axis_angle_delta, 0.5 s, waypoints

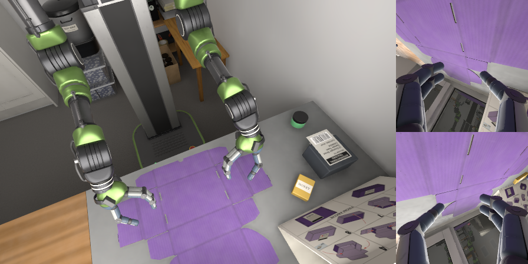R 621 -156 92, 52 48 -71, -25 88 41, 66, tips 0 -42 146, 12 41 147, -12 41 147. L 636 175 93, 47 -52 -71, 32 85 -41, 66, tips 0 42 146, 12 -41 147, -12 -41 147. Base. Camera 847 -5 753, -54 15 -83, 38 92 -8

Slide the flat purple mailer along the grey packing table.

right position: 0.0 0.0 -1.6; rotation: 0.04 -0.97 -0.24 0.1; gripper: 6.6; thumb: 0.0 0.0 0.0; index: 0.0 0.0 0.0; middle: 0.0 0.0 0.0
left position: 0.0 0.0 -1.7; gripper: 6.6; thumb: 0.0 0.0 0.0; index: 0.0 0.0 0.0; middle: 0.0 0.0 0.0
base: 0.0 0.0 0.0
